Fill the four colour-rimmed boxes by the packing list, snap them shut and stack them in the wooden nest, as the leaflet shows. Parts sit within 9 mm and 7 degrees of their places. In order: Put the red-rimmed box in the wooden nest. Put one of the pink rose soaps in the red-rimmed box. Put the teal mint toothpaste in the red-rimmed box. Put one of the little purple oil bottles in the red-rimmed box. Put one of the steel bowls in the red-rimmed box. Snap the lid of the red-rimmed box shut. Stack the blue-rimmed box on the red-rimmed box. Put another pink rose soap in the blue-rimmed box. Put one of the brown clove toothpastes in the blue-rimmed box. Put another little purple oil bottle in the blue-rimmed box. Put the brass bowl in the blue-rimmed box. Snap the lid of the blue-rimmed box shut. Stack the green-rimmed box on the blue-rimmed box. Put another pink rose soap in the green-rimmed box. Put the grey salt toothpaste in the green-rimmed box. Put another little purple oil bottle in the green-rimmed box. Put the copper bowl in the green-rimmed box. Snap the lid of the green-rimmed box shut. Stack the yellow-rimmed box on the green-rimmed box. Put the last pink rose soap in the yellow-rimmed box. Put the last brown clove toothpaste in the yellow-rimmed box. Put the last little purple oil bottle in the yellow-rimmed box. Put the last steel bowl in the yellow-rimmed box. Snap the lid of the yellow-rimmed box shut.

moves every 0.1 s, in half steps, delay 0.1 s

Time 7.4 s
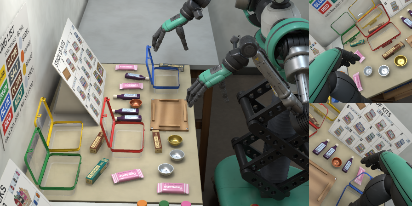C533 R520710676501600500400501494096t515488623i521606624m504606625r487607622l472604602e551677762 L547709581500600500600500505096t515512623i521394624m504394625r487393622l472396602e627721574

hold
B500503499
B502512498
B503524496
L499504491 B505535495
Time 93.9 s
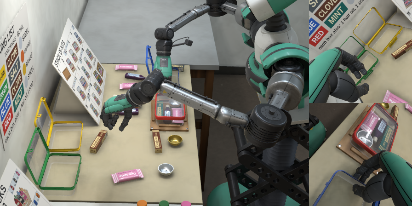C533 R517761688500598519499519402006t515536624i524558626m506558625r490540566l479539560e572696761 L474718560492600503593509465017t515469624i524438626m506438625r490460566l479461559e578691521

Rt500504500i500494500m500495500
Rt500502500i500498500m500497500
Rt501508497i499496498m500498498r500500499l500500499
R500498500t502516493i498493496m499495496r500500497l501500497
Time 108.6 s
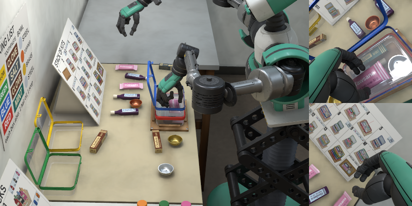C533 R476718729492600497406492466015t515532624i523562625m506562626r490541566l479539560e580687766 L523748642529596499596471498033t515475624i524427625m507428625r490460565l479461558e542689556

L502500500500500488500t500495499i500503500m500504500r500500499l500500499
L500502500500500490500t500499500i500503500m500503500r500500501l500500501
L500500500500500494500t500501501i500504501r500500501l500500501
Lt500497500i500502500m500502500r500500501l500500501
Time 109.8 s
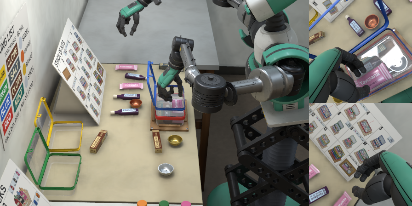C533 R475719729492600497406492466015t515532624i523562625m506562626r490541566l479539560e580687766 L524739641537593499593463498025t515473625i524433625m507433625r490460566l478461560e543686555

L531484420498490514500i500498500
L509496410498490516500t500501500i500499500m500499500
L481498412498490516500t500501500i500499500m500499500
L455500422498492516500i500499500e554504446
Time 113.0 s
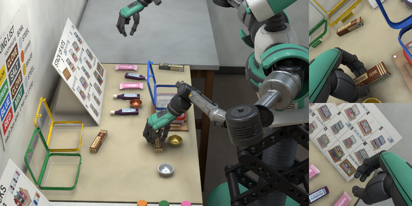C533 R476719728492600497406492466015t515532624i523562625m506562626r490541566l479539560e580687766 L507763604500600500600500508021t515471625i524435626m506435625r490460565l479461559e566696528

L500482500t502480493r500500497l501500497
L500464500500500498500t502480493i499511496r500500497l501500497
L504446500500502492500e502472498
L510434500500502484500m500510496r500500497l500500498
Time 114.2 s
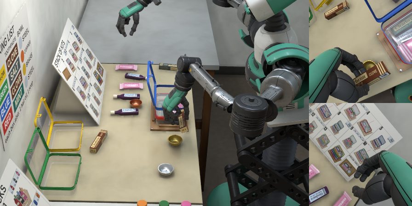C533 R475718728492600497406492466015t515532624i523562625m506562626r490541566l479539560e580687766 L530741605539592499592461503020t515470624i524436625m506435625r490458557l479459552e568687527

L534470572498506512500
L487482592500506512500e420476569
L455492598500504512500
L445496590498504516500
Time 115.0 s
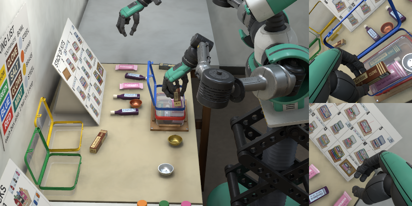C533 R476718728492600497406492466015t515532624i523562625m506562626r490541566l479539560e580687766 L524735636507600494600493498020t515470624i524436625m506435625r490458556l478458551e547680550

L478502538496502552500
L480500536496502550500
L480502534498502540500
L478502532498502530500
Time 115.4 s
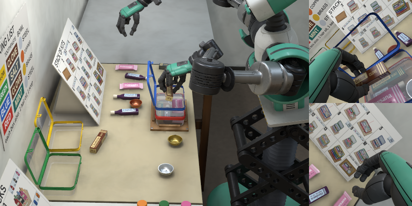C533 R476719729492600497406492466015t515532624i523562625m506562626r490541566l479539560e580687766 L518735644470595492596529496020t515470624i524436625m506435625r490458556l478458551e541677563

L486502520498502516500
L496500508500500506500
hold
hold
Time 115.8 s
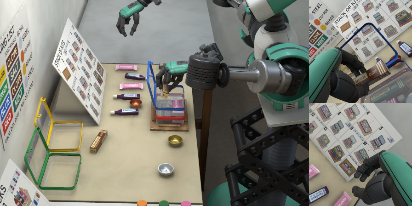C533 R475719729492600497406492466015t515532624i523562625m506562626r490541566l479539560e580687766 L515735648461592492592539496020t515470624i524436625m506435625r490458556l478458551e539677570

hold
Lt501480494r500499500
L502502498
L502510498500498500500
L502514498
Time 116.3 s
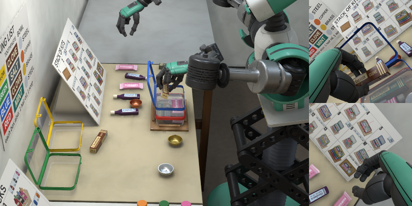C533 R475719729492600497406492466015t515532624i523562625m506562626r490541566l479539560e580687766 L515735648461592492592539496020t514470624i524436625m506435625r490457556l478458551e539677570

L502514500
L502518500e498504508
L502528500e496508508
L500532500e496512508
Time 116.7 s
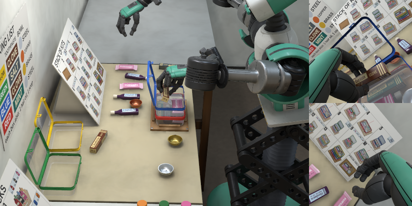C533 R476719729492600497406492466015t515532624i523562625m506562626r490541566l479539560e580687766 L516740648461592492592539497020t514471624i524436625m506435625r490457556l478458551e538679571

L500530500
L502526498
L502520498
L500512500t501490497i499506498m500505498
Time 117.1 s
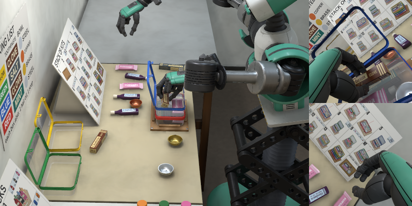C533 R476718729492600497406492466015t515532624i523562625m506562626r490541566l479539560e580687766 L516746648461592492592539497020t514471624i524436625m506435625r490457556l478458551e537682572

Lt501500500i500501500m500501500
Lt500501500i500499500m500499500
Lt500501500i500498500m500498500
Lt500501500i500498500m500498500
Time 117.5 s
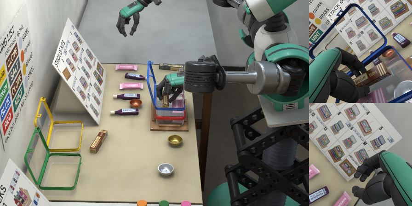C533 R475719729492600497406492466015t515532624i523562625m506562626r490541566l479539560e580687766 L515747648461592492592539497023t514473624i524435625m506434625r490457556l478458551e537683573

Lt500502500i500498500m500498500
Li500498500
Lt500502500
L500498500500500502500i500501500m500501500
L498498498504500506500i500501500
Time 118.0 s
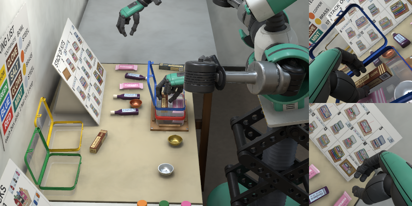C533 R475719729492600497406492466015t515532624i523562625m506562626r490541566l479539560e580687766 L515747648461592492592539497027t514474624i524432625m507432625r490457556l478458551e537683573

L496498498508502508500t501498500r500503510l501503509
L494500498508504508500t501491498i499503499m500504499r500503509l501502508
L494500498508502512500t501498500i500502500m500502500r500502508l500501507
L498502498508502516500t500499500l500500502
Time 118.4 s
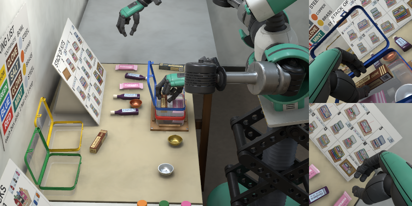C533 R476719729492600497406492466015t515532624i523562625m506562626r490541566l479539560e580687766 L514746648456590496590544497023t515472624i524434625m506434625r490460564l479461558e538683571

L500502500506502516500t500498500i500501500m500502500r500499500
L500502500502502516500t500500501m500502500r500499500e496498512
L500504500500500512500t500497500i500504500m500504500
hold
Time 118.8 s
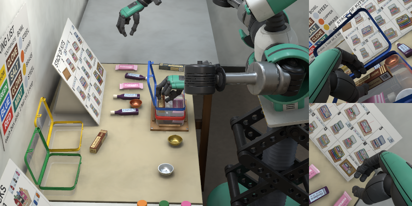C533 R476719728492600497406492466015t515532624i523562625m506562626r490541566l479539560e580687766 L513746648446584501584554498018t515469624i524436625m506437625r490460566l479461560e537684572

Lt500498500i500499500m500501500
L500498500t501491498i499503499m500504499r500500498l500500499
Lt500500501i500502500m500501500r500501500l501500500
Lt500498500i500502500m500502500l501500500
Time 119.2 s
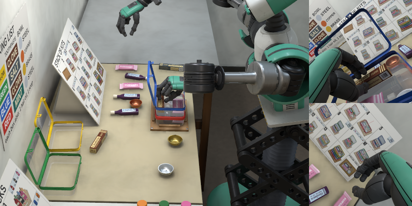C533 R476718729492600497406492466015t515532624i523562625m506562626r490541566l479539560e580687766 L513747648444583501583556498012t515466624i523438625m506440625r490459566l479461559e537684573

Lt500492497i500504499m499504498r500500498l500500498
R500506488500494500500t500499500i500501500 L500486500t500503500i500498500m500497500r500499500l499500500
R502514466500484502500 L500460500m500496501r500500501l500500501
R504524442500472502500t501497500i500502500m500502500 L500432500e510464484
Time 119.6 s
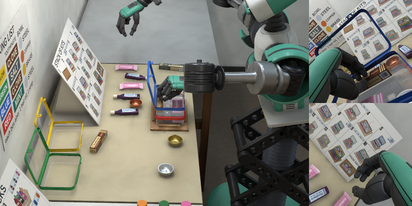C533 R475719728492600497407492464015t514532624i523562625m506562626r490541566l479539560e580688766 L513746648444583501583556498004t515461622i523442624m506443624r490460564l479461558e537684573

R503532422500462502500 L500410502e514450482
R503538412498456502500t500497500i500503500m500503500 L500398504502500498500e516452474
R503540410498454500500 L502398504502502496500e520452474
R503538410498454500500t500497500i500503500m500503500 L500396498500502494500
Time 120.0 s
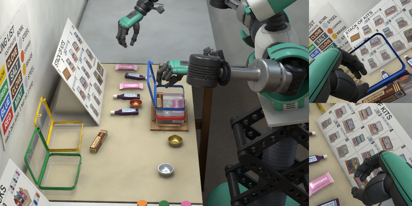C533 R476726712492600495419490442020t515529624i523564625m506564626r490541566l479539560e576689763 L513728648445583501583555499015t515468624i523438625m506438625r490460566l479461560e540675569

R503536410498456502500t500498500 L498394490500500492500
R505540410498456502500t500497500i500503500m500503500 L498402474502500490500
R503538410498456502500e450516464 L494408456502502490500e542474432
R501538410498456500500t500497500i500503500m500503500e448516456 L486426436502504488500e553488414
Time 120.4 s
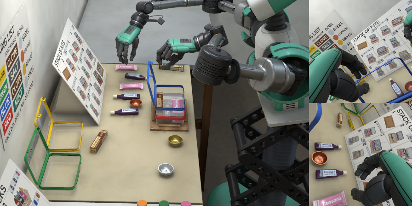C533 R477734693494599491443489418026t515526624i523568625m506567626r490541566l479539560e566693757 L514707646450586501586550498015t515468624i523438625m506438625r490460566l479461560e545667560

R503538410498454500500e446522450 L475450418502508484500e561512400
R503536408498454500500t500497500i500502500m500503500e448524442 L467472406500510484500e569530398
R503540410498456500500e448526434 L463492402500510486500e573540406
R503536412498456502500t500497500i500502500m500502500e450524430 L459504404500510488500
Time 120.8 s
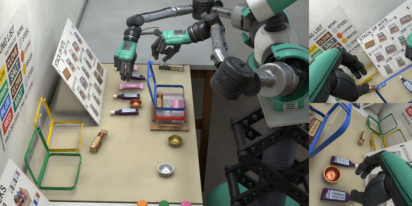C533 R478743673497599488474488404032t515523624i523571625m506571626r490541566l479539560e554697747 L509695630460591504591540494015t515468624i523438625m506438625r490460566l479461560e558668540

R503536416498458502500e454524424 L459512404500510492500
R504534426498464500500t500498500i500502500m500502500e462520426 L457518406498510494500
R502524442498472500500 L457522408498510496500
R502516464500482500500 L455528410498510496500
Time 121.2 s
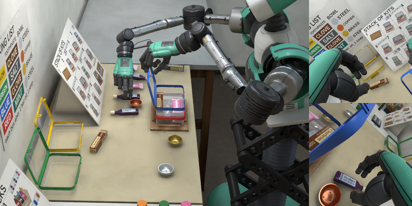C533 R479750655501599486504486401037t515521624i523573625m506573626r490541566l479539560e544702731 L500698610467594506593533486015t515468624i523438625m506438625r490460566l479461560e573677525

R500506484 L455530410498510494500
L455532412496510490500
L453534414496510488500
L453536414496510488500
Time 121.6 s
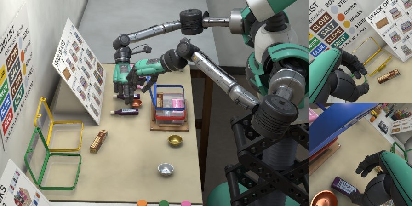C533 R479753650502599486512486402039t514520624i523573625m506574626r490541566l479539560e542703725 L491704591474596507594527478015t515468624i523438625m506438625r490460566l479461560e583683519

L453536414496510488500
L455536416496510486500
L457534420494508486500
L464530430494508490500
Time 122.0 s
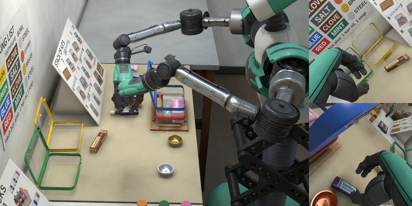C533 R479753650502599486512486402039t514520624i523573625m506574626r490541566l479539560e542703725 L481712573485599506594516470015t515468624i523438625m506438625r490460566l479461560e583686519

L472522446496506492500e484496506
R502498500 L482516464
L492504484498502498500
hold
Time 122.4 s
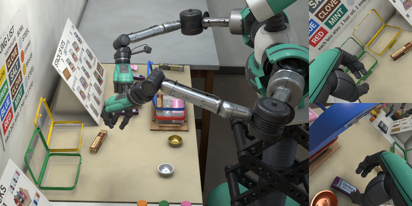C533 R479753650502599486512486402039t514520624i523573625m506574626r490541566l479539560e542703725 L474717561492600504593509465015t515468624i523438625m506438625r490460566l479461560e580686521

hold
hold
L500500500
R500502500
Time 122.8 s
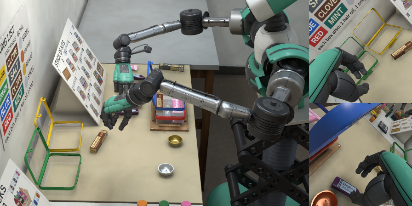C533 R479752650502599486512486402039t514520624i523573625m506574626r490541566l479539560e542703725 L474717560492600503593509465015t515468624i523438625m506438625r490460566l479461560e579685521

R500520500500502500500
R500538500500504500500
R500544500
R500540500
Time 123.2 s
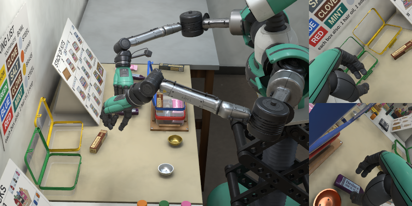C533 R479758650502599486511486402039t514520624i523573625m506574626r490541566l479539560e542705725 L474717560492600503593509465015t515468624i523438625m506438625r490460566l479461560e579685521

R500532500
R500524502t501503500i500497500m500497500
R500514502t501509500i500492500m500491500
R502508500t501503500i500499500m500498500
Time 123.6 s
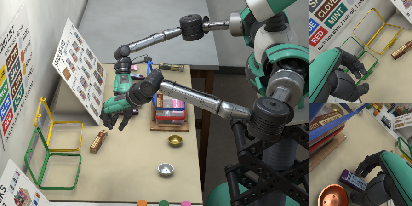C533 R479764650502599486510486402035t515522624i523572625m506572626r490541566l479539560e543709724 L474717560492600503593509465015t515468624i523438625m506438625r490460566l479461560e579685521

Rt501509498i500496499m500496498r500500498l500501498
R500500500t501516496i499493498m500493497r500500497l500500497
Rt501521494i499489497m500489496r500500497l501500497
Rr500500497l501501497
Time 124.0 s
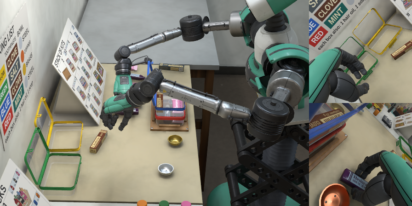C533 R479765650501599486510486401025t516528624i523568625m506568625r490541564l479539558e543709724 L474717560492600503593509465015t515468624i523438625m506438625r490460566l479461560e579685521

Rr500500497l501501497
Rr500500497
Rt502519494r500500497l500500498
R502498500l500500498
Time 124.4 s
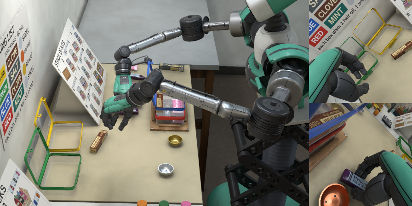C533 R479765650501599486510486401025t515528624i524567625m507568625r490540560l479540554e543709724 L474717560492600503593509465015t515468624i523438625m506438625r490460566l479461560e579685521

Rr500501497l500500498
hold
hold
R500484500r499501499l500501499e498484504
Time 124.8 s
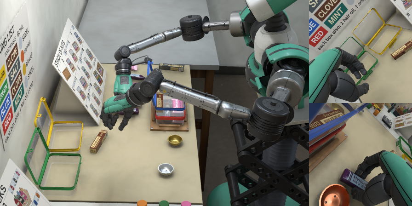C533 R479765650501599486510486401025t516528624i524568625m507568625r490541557l479540552e543709724 L474717560492600503593509465015t515468624i523438625m506438625r490460566l479461560e579685521

R500466500e498478508
R496444502
R490428502500502500500r500501499l500501499
R482412504500512498500
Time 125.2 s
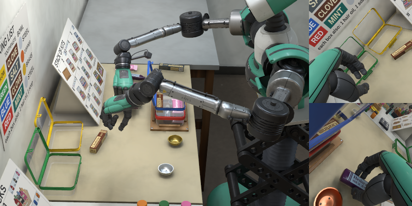C533 R479756650501599486510486401025t516528624i524568625m507568625r490542557l478541551e542706725 L474718561492600503593508465015t515468624i523438625m506438625r490460566l479461560e579686521

R478404504500524498500
R482398508498534498500e506448528
R494398514498542496500
R512398520498546496500
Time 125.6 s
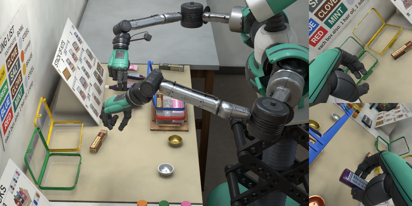C533 R475736652500599486490486401025t516528624i524568625m507568625r490543556l478542551e542697728 L474717560492600503593509465015t515468624i523438625m506438625r490460566l479461560e579685521

R528404524498546496500
R542408526498544496500e546446566
R552414526498544496500
R562418524498546496500
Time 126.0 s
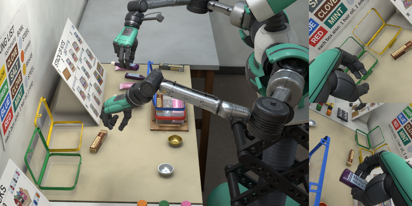C533 R481715657498599485458485410025t516528624i524568625m507568625r490543556l478542551e550686741 L474718561492600503593508465015t515468624i523438625m506438625r490460566l479461560e579685521

R570426518498546496500
R582452499498546496500
R594480481496546496500
R596504469496544496500e530472516
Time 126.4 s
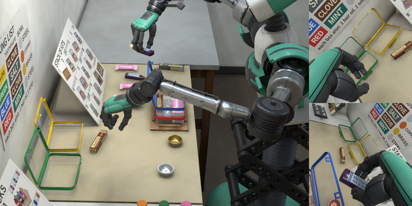C533 R497703659494599485430485430025t516528624i524568625m507568625r490543556l478542551e562676752 L474717561492600503593509465015t515468624i523438625m506438625r490460566l479461560e579685521

R592524461498544496500e512470500
R582542455498546496500
R568558452496546496500
R544576454496546498500
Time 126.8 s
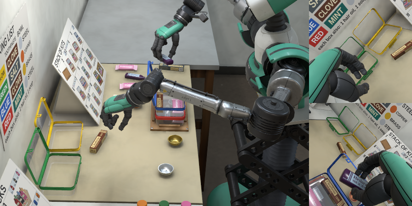C533 R516709651491598485411486457025t516528624i524568625m507568625r490543556l478542551e565671753 L474717561492600503593509465015t515468624i523438625m506438625r490460566l479461560e579685521

R522588456496546498500e436494430
R504588460496544498500
R494584466496540500500
R492570472498530500500
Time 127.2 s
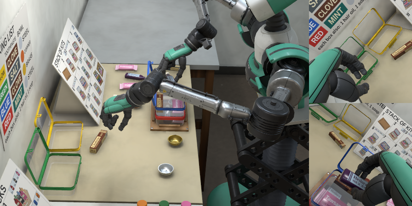C533 R520728642488598486402486489025t516528624i524568625m507568625r490543556l478542551e552670739 L474718560492600503593508465015t515468624i523438625m506438625r490460566l479461560e579685521

R494552480498518500500
R498528490e486508474
R500510498500504500500
hold
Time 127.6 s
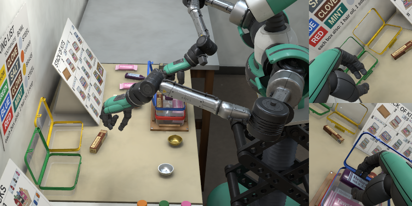C533 R519737638486598486401486501025t516528624i524568625m507568625r490543556l478542551e545675729 L474718561492600503593508465015t515468624i523438625m506438625r490460566l479461560e579686521

hold
R500502500
R500504500
R500506500500498502500
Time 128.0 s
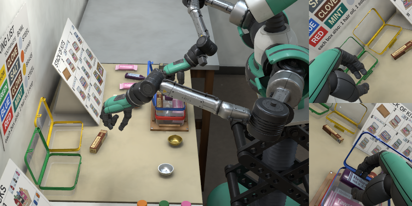C533 R519738638486598486401486502025t516528624i524568625m507568625r490543556l478542551e544674728 L474717560492600503593509465015t515468624i523438625m506438625r490460566l479461560e579686521

R500506500
R500508500
R500512500
R500520500
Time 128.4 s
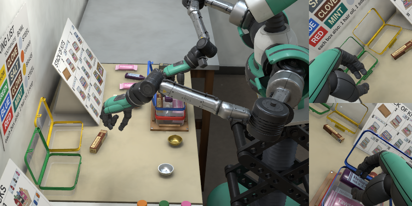C533 R518739638485598486401485501025t516528624i524568625m507568625r490543556l478542551e544675728 L474717560492600503593509465015t515468624i523438625m506438625r490460566l479461560e579686521

R500526500
R500528500
R500524500502500500500
R500518500
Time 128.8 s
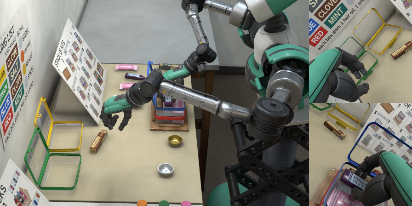C533 R518745638486598486401486501025t516528624i524568625m507568625r490543556l478542551e543678728 L474718560492600503593508465015t515468624i523438625m506438625r490460566l479461560e579686521

R500514500t502515496i499493499m499493499
Rt501505499i500498500m500498500
Rt500499500i500501500m500501500
hold
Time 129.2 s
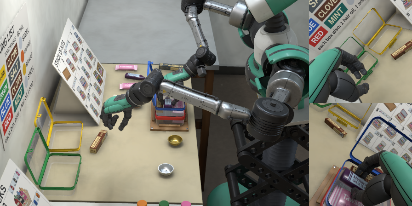C533 R518747638486598487401486501026t516527624i524568625m507568625r490543556l478542551e542680727 L474717560492600503593509465015t515468624i523438625m506438625r490460566l479461560e579686521

Rt500498500i500502500m500502500
Rt500498500i500502500m500502500
Rt500498500i500503500m500503500
Rt500497500i500501500m500502500r500499502l500499502
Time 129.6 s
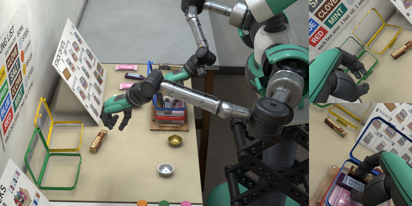C533 R518747638486598487401486501031t516525624i524571625m507571625r490543556l478542551e542680727 L474717560492600503593509465015t515468624i523438625m506438625r490460566l479461560e579686521

Rt499497500i500501500r500499504l500499503
Rr500497505l501498506
Rr500499506l500499504
Rt500499500r500500504l500500502
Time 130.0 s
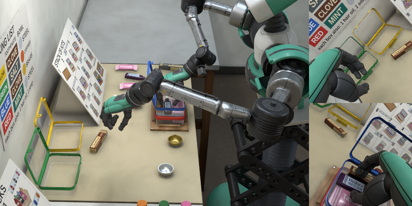C533 R518747638486598487401486501035t515522624i524572625m507572625r490540561l478540555e542680727 L474717560492600503593509465015t515468624i523438625m506438625r490460566l479461560e579686521

R502496500i500501500r500501503l500500502e502490500
R502490500r500500502
R500484500r500500502
R500480500l501500501
